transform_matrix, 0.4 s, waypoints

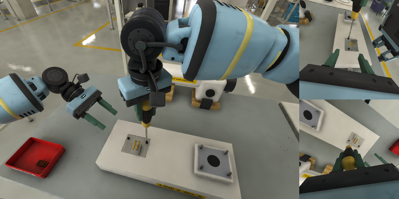R 408 43 231, 0 1 -100, -55 83 0, 29. L 446 182 137, -27 -81 -52, -95 31 1, 59. Base. Head 6 45. Camera 163 8 527, 71 7 -70, 10 -99 0
right matrix: -0.832 -0.555 0.004 0.408 -0.555 0.832 0.008 0.043 -0.008 0.005 -1.000 0.231; gripper: 0.029
left matrix: -0.154 -0.950 -0.273 0.446 -0.502 0.313 -0.806 0.182 0.851 0.012 -0.525 0.137; gripper: 0.059
base: 0.000 0.000 0.000
head: 0.100 0.778

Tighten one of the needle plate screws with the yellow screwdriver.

right matrix: -0.841 -0.541 0.004 0.408 -0.541 0.841 0.005 0.044 -0.006 0.002 -1.000 0.224; gripper: 0.000
left matrix: -0.154 -0.950 -0.273 0.446 -0.502 0.313 -0.806 0.182 0.851 0.013 -0.525 0.137
